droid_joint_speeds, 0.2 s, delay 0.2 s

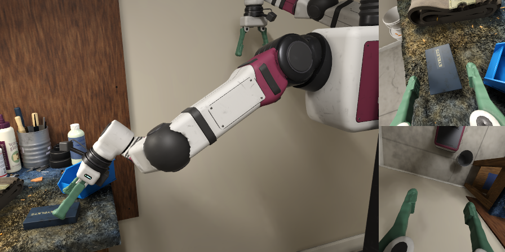R joints 112 5 8 -156 115 -158, 527 20 370, 0 0 -100, 0 100 0, 100. L joints -18 63 93 19 -72 -87, 278 682 44, 8 66 -75, 99 -13 0, 100. Torso joints 830. Camera -473 587 421, 92 -29 -27, -31 -95 -4

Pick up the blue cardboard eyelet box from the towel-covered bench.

[0.01, 0.00, -0.02, 0.00, -0.01, 0.00, 0.00, 0.11, -0.16, -0.22, -0.12, 0.11, -0.11, 0.00, 0.000]
